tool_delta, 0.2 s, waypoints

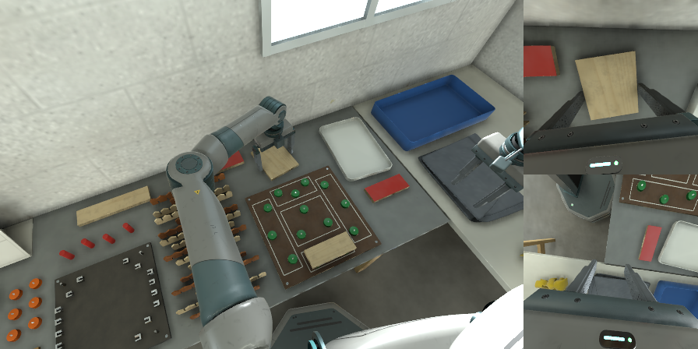R 534 662 352, 0 100 0, -40 0 92, 66. L 27 860 612, 5 100 3, 85 -6 53, 128. Base. Camera 880, -2 85 53, 100 3 0

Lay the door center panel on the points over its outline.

R500500500500500500500 L499500507507500500500 B500500500
